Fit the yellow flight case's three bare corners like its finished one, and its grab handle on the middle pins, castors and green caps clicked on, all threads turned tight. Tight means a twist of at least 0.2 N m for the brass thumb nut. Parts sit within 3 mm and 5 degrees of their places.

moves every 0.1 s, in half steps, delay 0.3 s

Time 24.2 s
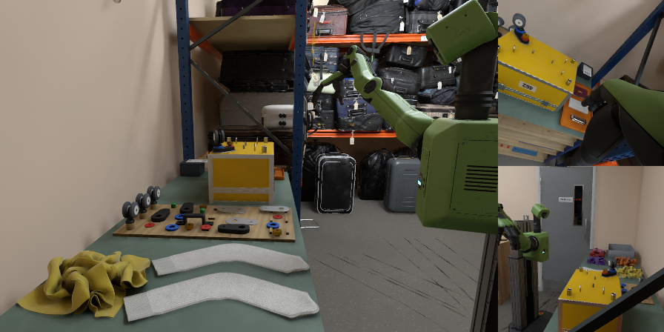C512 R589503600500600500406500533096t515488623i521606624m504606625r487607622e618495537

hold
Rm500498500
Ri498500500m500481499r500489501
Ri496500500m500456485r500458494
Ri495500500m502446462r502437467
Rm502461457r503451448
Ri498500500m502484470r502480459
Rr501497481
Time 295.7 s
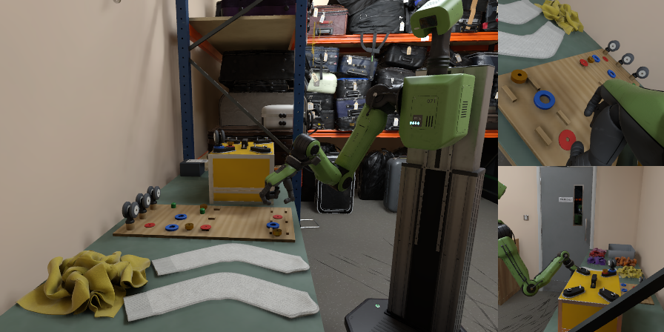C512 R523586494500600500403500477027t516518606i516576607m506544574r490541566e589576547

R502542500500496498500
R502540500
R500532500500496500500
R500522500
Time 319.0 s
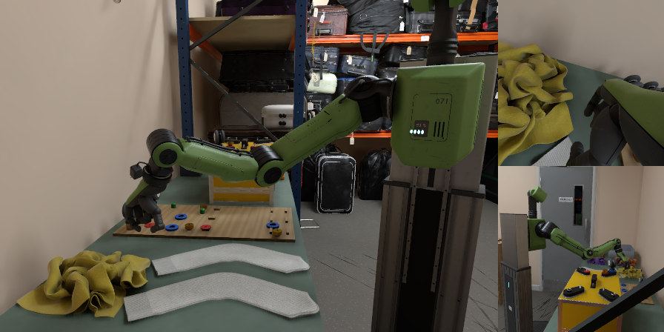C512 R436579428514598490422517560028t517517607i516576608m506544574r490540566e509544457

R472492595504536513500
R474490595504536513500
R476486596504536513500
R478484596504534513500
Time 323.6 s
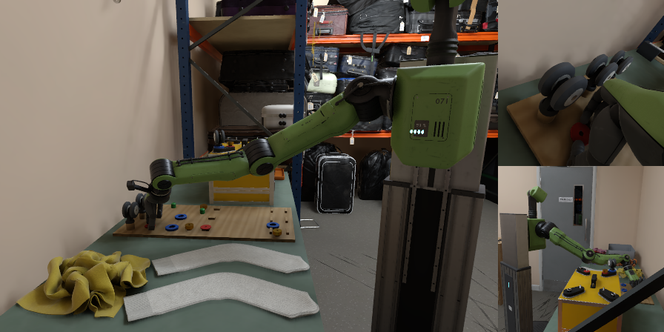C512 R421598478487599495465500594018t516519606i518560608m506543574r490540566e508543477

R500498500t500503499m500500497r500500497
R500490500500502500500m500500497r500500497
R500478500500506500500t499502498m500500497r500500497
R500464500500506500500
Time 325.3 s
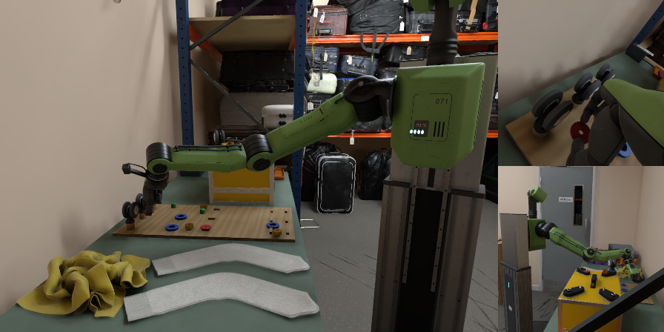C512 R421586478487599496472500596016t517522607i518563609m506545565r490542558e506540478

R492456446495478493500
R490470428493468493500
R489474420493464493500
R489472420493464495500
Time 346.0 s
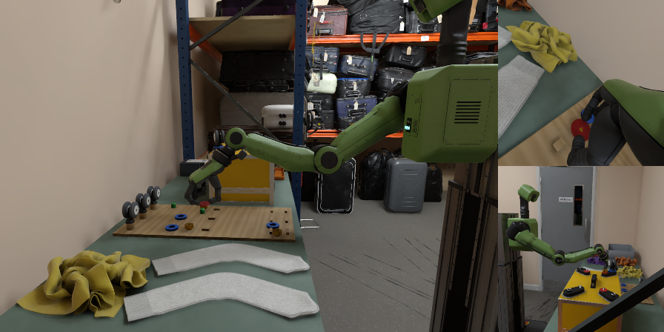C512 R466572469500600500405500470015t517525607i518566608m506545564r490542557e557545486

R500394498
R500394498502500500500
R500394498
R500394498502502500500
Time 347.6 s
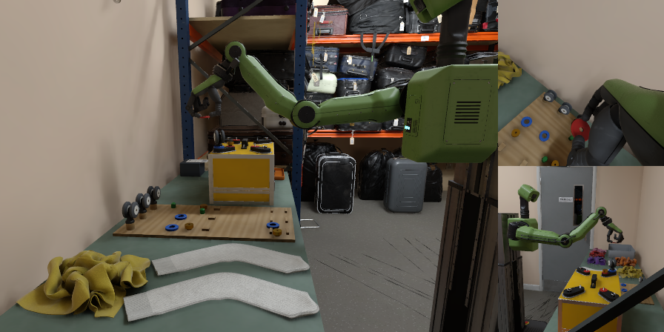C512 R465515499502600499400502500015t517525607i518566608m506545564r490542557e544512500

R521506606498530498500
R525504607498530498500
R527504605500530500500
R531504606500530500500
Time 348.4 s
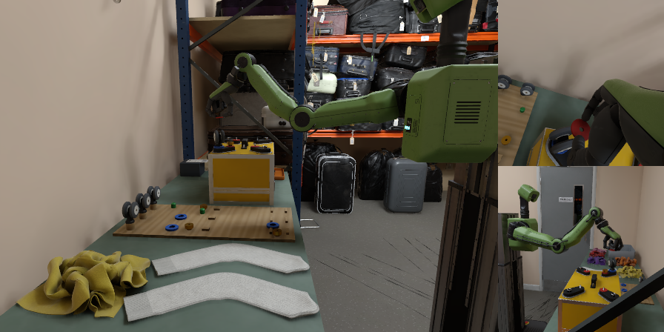C512 R474517544502600494410504544015t517525607i518566608m506545564r490542557e548516525

R551496594502530502500
R553494593502530502500
R558494591502530502500
R560492587502530502500
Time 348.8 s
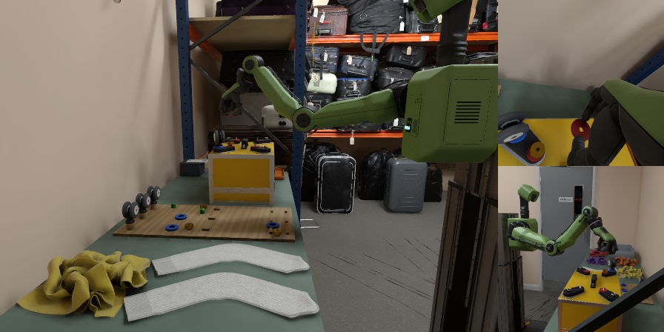C512 R483517566500600494422504562015t517525607i518566608m506545564r490542557e553517537

R562488586502530502500
R567488584504530503500
R566490576504528503500
R556508561504524501500
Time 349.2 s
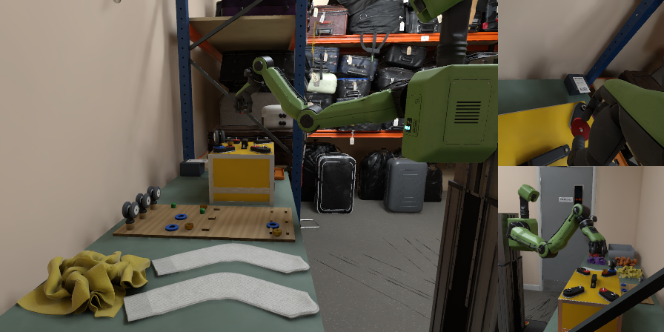C512 R496515585497600496439502579015t517525607i518566608m506545564r490542557e560518548

R542534544505520497500
R523566524505514495500
R507588509505510493500
R502590500505506493500
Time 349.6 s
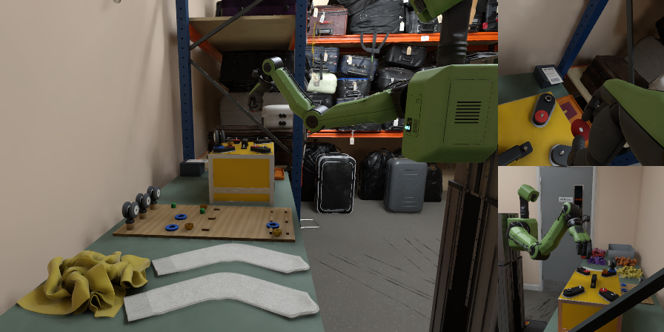C512 R508515601495600499455499590015t517525607i518566608m506545564r490542557e568518558

R502574498505504495500
R500546498
R500524500
R500510498
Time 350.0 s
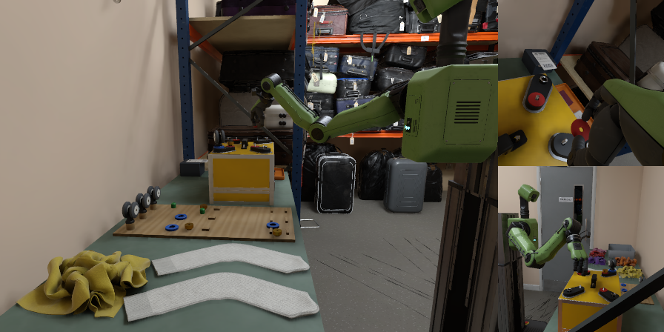C512 R510533603500600503462497592015t517525607i518566608m506545564r490542557e574529560

hold
hold
hold
hold
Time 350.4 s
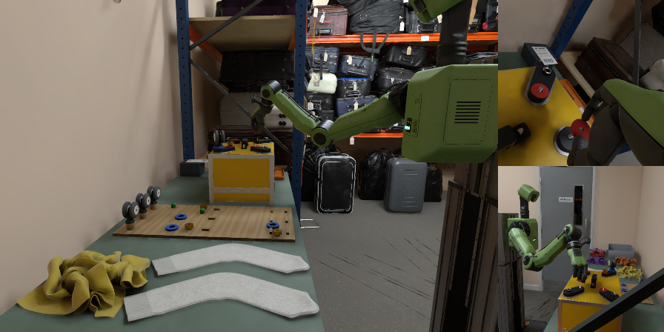C512 R511538603501600504462497593015t517525607i518566608m506545564r490542557e577533559

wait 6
R498506500500502500500
R498514500
R500522498500502500500
R500526498500504500500
R500520500
R500510500
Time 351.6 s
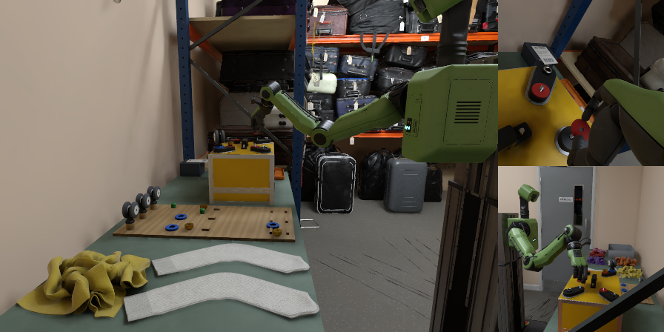C512 R510539603501600504463497593015t517525607i518566608m506545564r490542557e577534559

hold
hold
hold
hold
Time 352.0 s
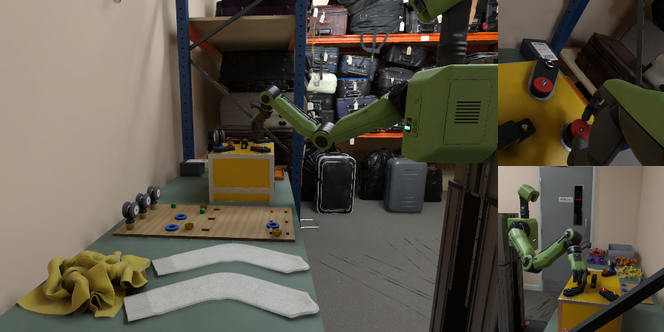C512 R510543603501600504465497594015t517525607i518566608m506545564r490542557e578536559

hold
R500504500
R500510500
R500512498500502500500
R500508498
R500504500
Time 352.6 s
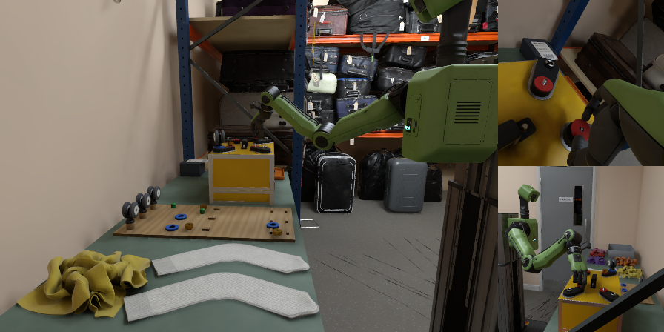C512 R510544603501600504465497594015t517525607i518566608m506545564r490542557e578536559

hold
hold
hold
hold
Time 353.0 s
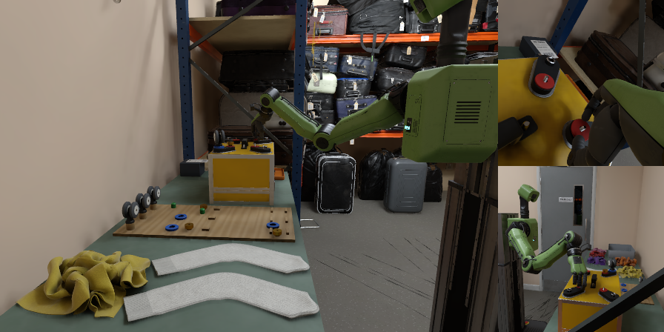C512 R510546603501600504466497594015t517526607i518566608m506545564r490542557e579537559

Rt499501500i500497499
Rt499500500i500499500
Rt500498500i500502500
Rt500497500i500503500
Rt500495500i500507500m500500501r500500501
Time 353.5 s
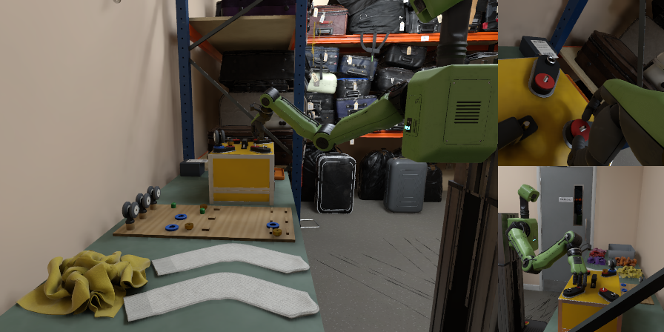C512 R510546603501600504465497594015t517525607i517566608m506545564r490542557e579537559

Rt499494500i499508500m500499505r500499504
Rm500500506r500499505
Rm500500506r500499506
Rm500500505
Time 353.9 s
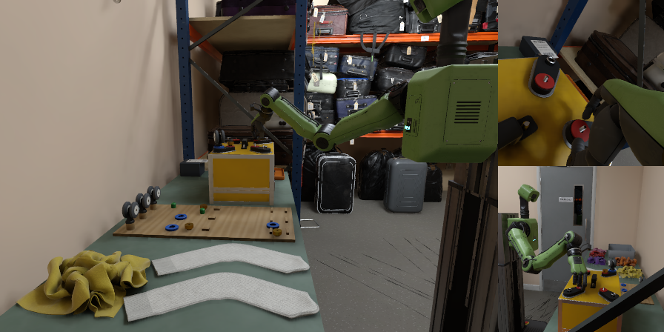C512 R510546603501600504465497594022t517521607i517571608m506545565r490542558e579537559

Rr500499503
R500496498
R500492498m500500501r500500501
R498480500500498500500
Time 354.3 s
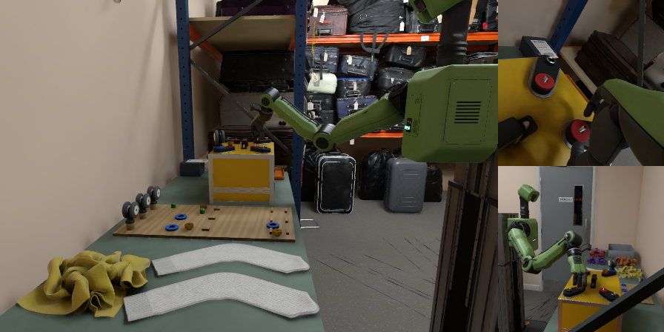C512 R510546603501600504466497594027t516518607i516576608m506544573r490541564e579537559

R498464500500496500500
R500460500500496500500
R502468498500496500500
R500480500
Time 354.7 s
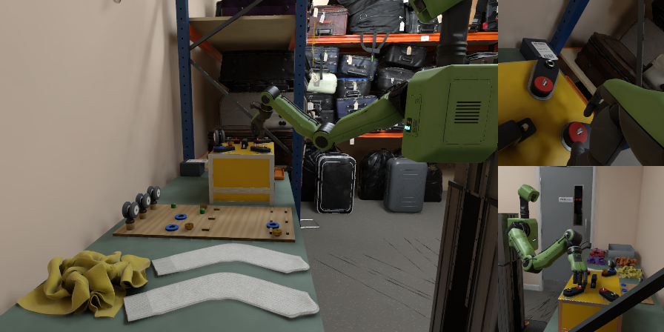C512 R510543603501600503464497593027t516518607i516576608m506544574r490540566e578536559

R500490500
hold
hold
hold
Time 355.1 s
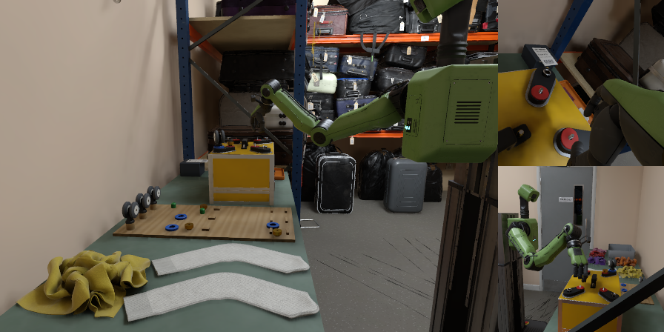C512 R510536603501600503462497593027t516518607i516576608m506544574r490540566e576533559

hold
Rt500500501i499501501
Rt501496508i498507509
Rt501486516i498518516
Rt502476515i500523513
Rt499476507i501517505
Ri501510499
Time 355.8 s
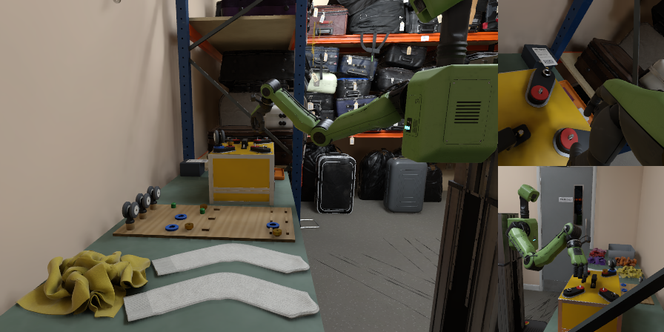C512 R510536603501600503462497593032t517515612i515581615m506544574r490540566e576533559

Rt498493498
Rt499498499
Ri500501500
R500494500t499512501i500486502
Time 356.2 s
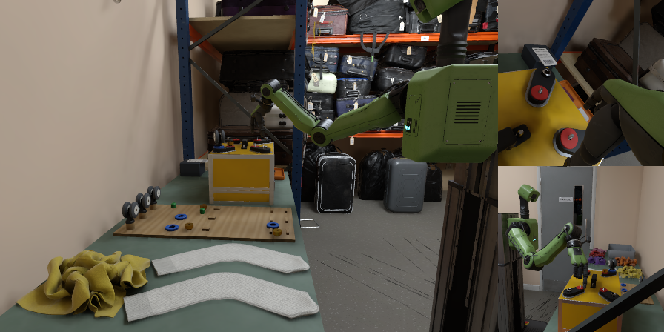C512 R510537603501600503462497593070t516489623i515604624m506544574r490540566e576533559

R500480500500498500500t499518501i500481502
R501462506498500502500t500516501i500484501
R503446519495504505500t500514500i500487500
R507444533495510507500t500514500i500487500
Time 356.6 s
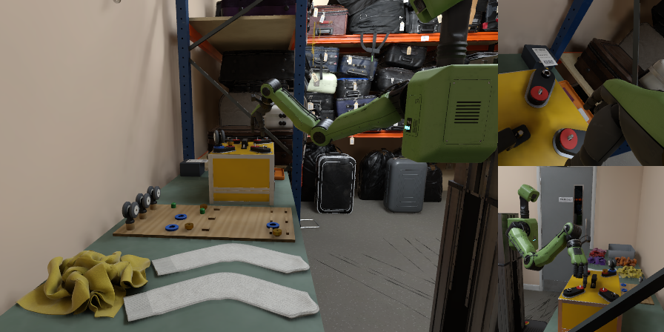C512 R510535603500600503462497592054t515499624i515593625m506544574r490540566e576532559

R513460550493516509500t500513500i500488500
R514478555493518509500t500511500i500495500
R510488540495514507500i500495500
R507494521497508504500t500501500i500496500
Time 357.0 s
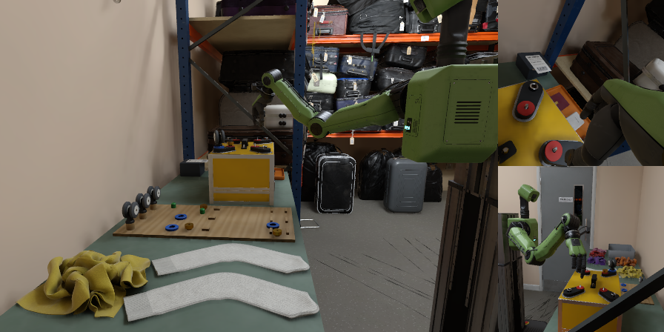C512 R511525608496600500467499594031t515515624i515578625m506544574r490540566e574525561

R503498507498504502500t500498500i500499500
Rt500504499i500495499m500500499r500500499
Rt500499500i500499500m500499500r500500501
Rt500504500i500496500m500500499r500500499
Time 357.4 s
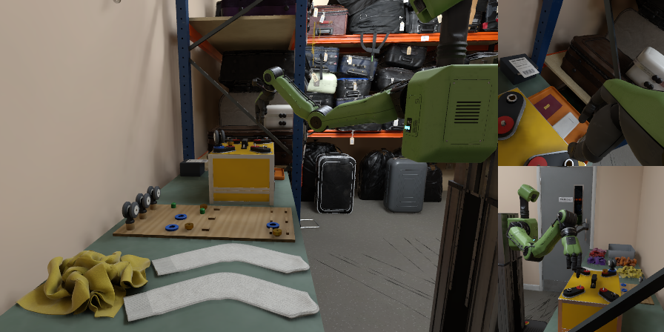C512 R513523615492600496475502597021t515522624i515572625m506544574r490540566e574519563

Rt500500501i500501501m500500501r500500501 B503500500
Rt500503500i500498500r499500500 B514500500
R498500500t500499500i500501500r500500501 B528500500
B539500500
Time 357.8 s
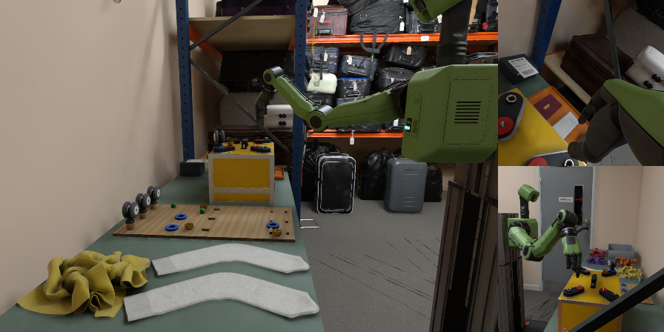C512 R513523615492600496476502597018t515524624i515569625m506543573r490540565e574519563

Rt500499500 B538500500
B528500500
B512500501
B501500508
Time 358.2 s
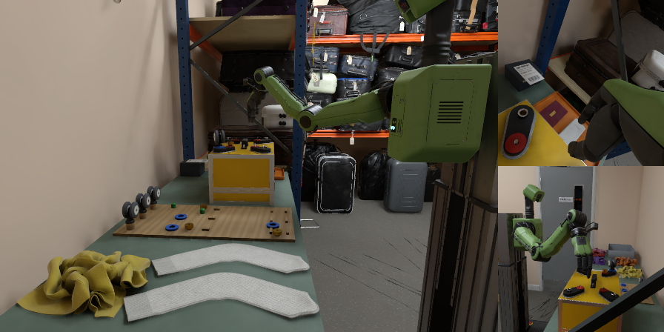C512 R500523617492600496476502597018t515523624i515570625m506543574r490540566e564519564

B498500521
R499498496 B499500535
B500500548
R493504495 B500500558
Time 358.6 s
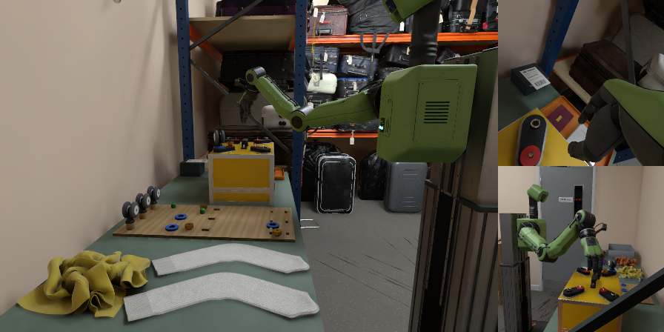C512 R494522615492600496474502597018t515523624i515570625m506543574r490540566e556519564

B500500566
B500500571
R500498498 B500500573
B500500574
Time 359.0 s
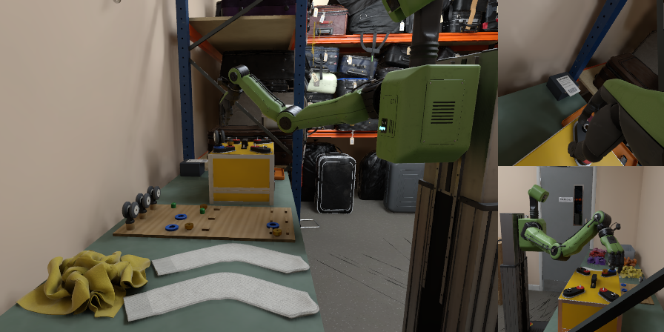C512 R470523593493600494460502592018t515523624i515570625m506543574r490540566e542519554

B500500571
B500500565
B500500555
B500500545
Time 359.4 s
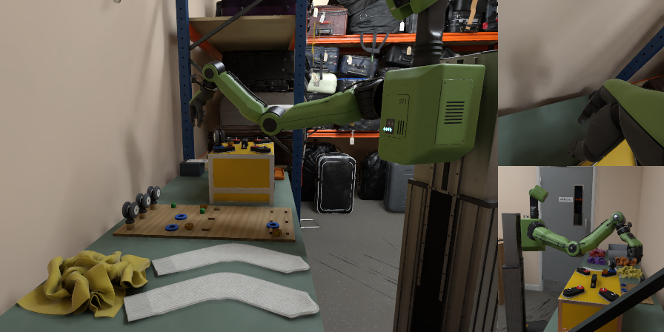C512 R445523555494600493441502580018t515523624i515570625m506543574r490540566e523519533

R499500504 B500500533
B500500519
B500500507
R501498504
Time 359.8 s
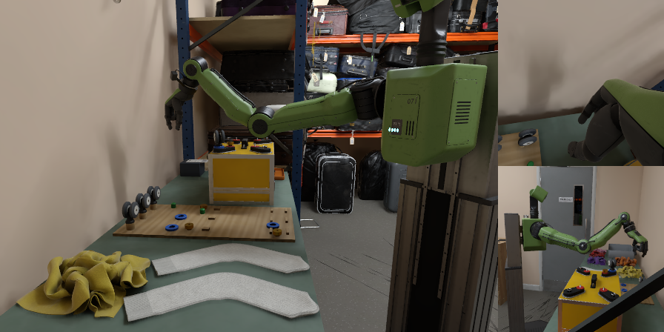C512 R432523525495600492429502570018t515523624i515570625m506543574r490540566e512519514

hold
hold
hold
R500514498502500498500
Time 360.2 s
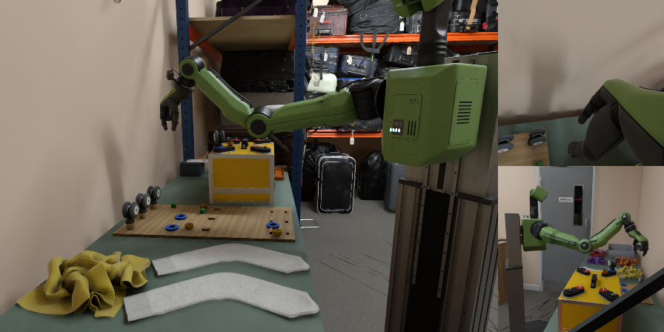C512 R430523521495600492427502568018t515523624i515570625m506543574r490540566e510519511

R500532498502502498500
R498560498505504497500
R496584497507504495500
R497600495507504495500
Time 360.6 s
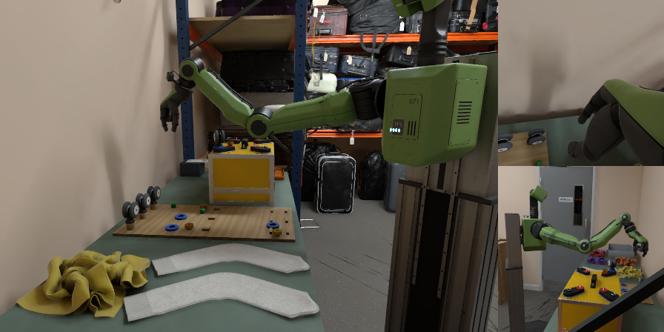C512 R431526521496600493428502569018t515523624i515570625m506543574r490540566e510521511

R499604496507504497500
R501606496507502497500
R501604496
R499604496
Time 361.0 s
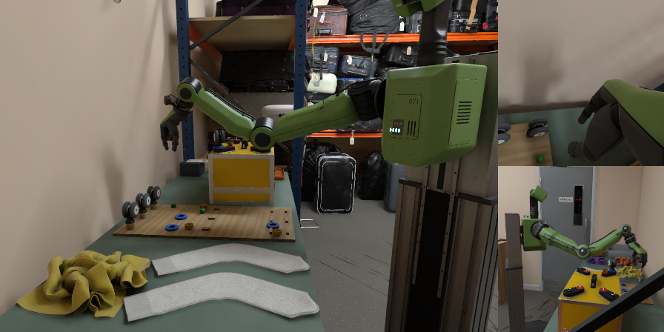C512 R430547521499600498430501571018t515523624i515570625m506543574r490540566e514531512

R499602496500500500500
R500592498
R502574500
R500548498
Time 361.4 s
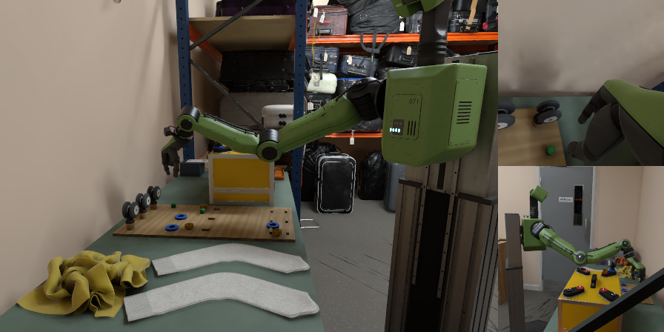C512 R430567520501600500430500571018t515523624i515570625m506543574r490540566e518539512

R500524498
R500508498
R500502500
R500500500
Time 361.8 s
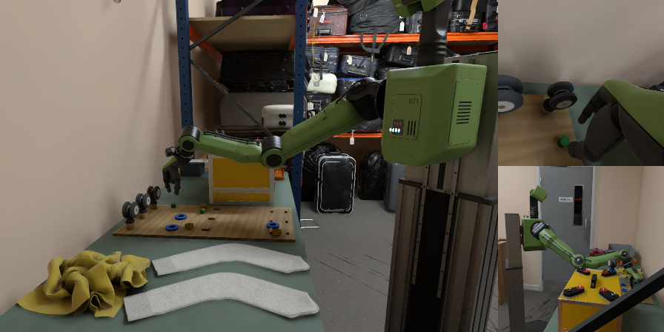C512 R430581520500600500430500571018t515523624i515570625m506543574r490540566e521545511

hold
hold
R500506500500498500500
R500516500
R500532498500496500500
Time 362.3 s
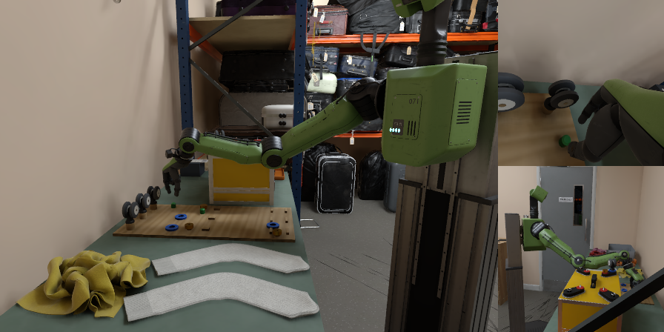C512 R430581520500600500430500571018t515523624i515570625m506543574r490540566e521545511

R500540498
R500538498500496500500
R500530500
R502520500500498500500
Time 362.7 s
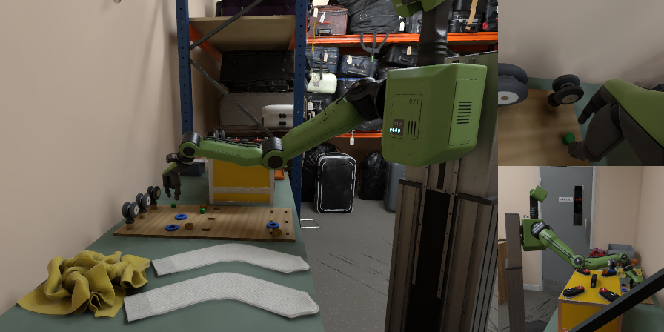C512 R430586520501600500428500570018t515523624i515570625m506543574r490540566e521546510

R500510498
R500504498
hold
R500500500
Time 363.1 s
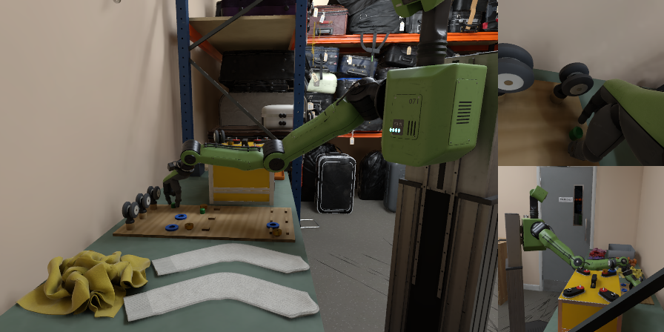C512 R430592520500600500427500568018t515523624i515570625m506543574r490540566e522547510

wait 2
Rt500504500i500496500
Rt500505500i500495500
Ri500495500
Rt500504500i500495500
Rt500504500i500495500
Rt500504500i500494500
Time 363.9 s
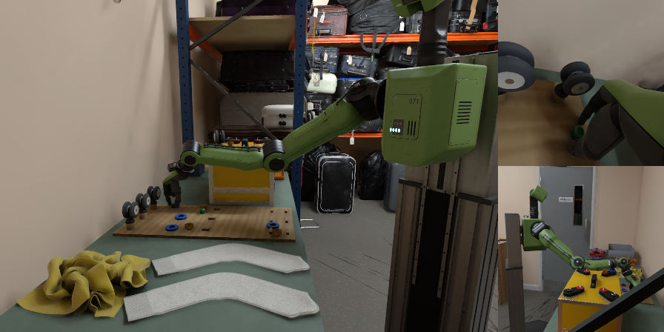C512 R430592520500600500427500568014t515526624i515567626m506543574r490540566e522548510

Rt500504500i500494500
Rt500502499i500496499
Rt501509497i502491496m500500498r500500498
Rt502516495i503485494m500500497r500500497
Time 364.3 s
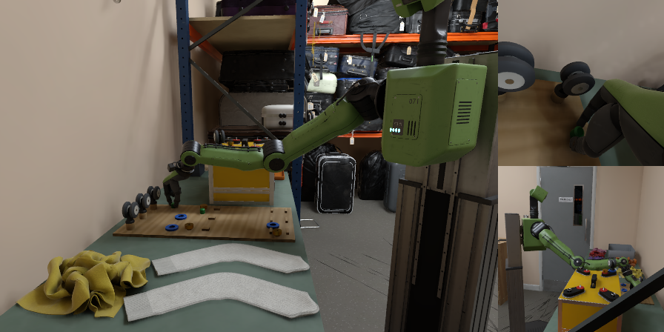C512 R430592520500600500427500568007t515531624i515562626m506543574r490540566e522548510

Rt502518494i503484494m500500497r500500497
R500494500m500500497r500500497
R500486500t501518494i502483494m500500497r500500497
R500466500500502500500m500500497r500500497
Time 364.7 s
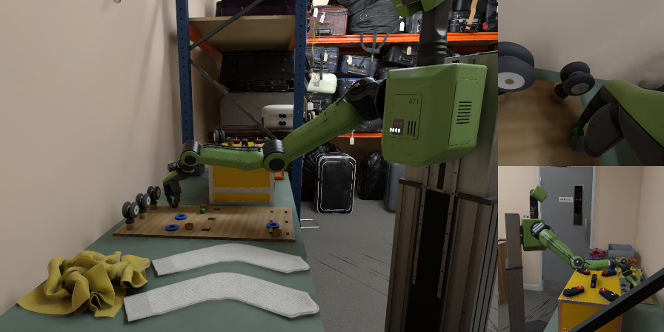C512 R430592520500600500427500568005t515531624i516559625m506544573r490540565e522548510

R500448500500504500500t502518494i503482493m500500497r500500497
R502452500500504500500m500500497r500501497
R502466500500504500500m500500497r500501497
R500482500m500500497
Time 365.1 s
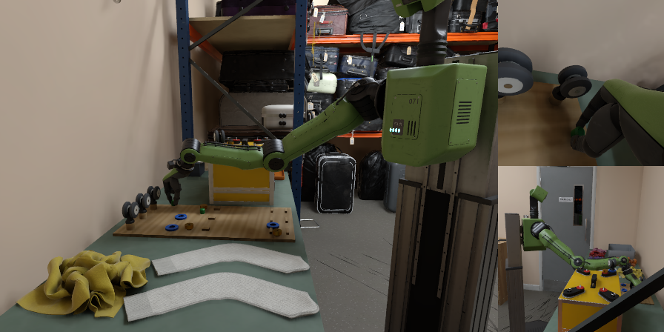C512 R430589520500600500428500569004t515532624i516559625m507544569r490540561e522547510

hold
Rt503519494m500501498r500501499
hold
hold
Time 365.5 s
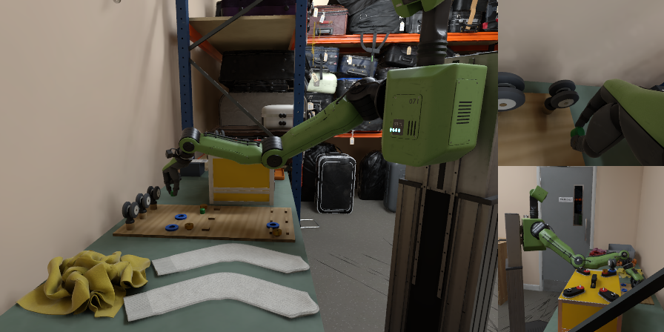C512 R430581520500600500429500571004t515532624i517559625m507544565r490541557e521545511

R500496488500496500500
R498488473498494500500
R495476449496488497500
R492466428497482495500
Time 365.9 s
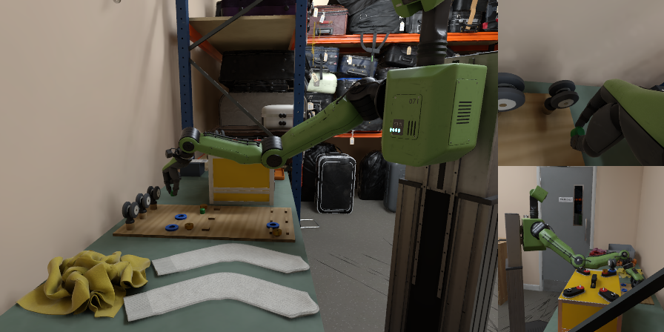C512 R430581520500600500429500571004t515533624i517559625m507545563r490542556e521545511

R494458416497478495500
R494452414496476497500
R496448413496474497500t504519494r499501499
R501446411496474497500
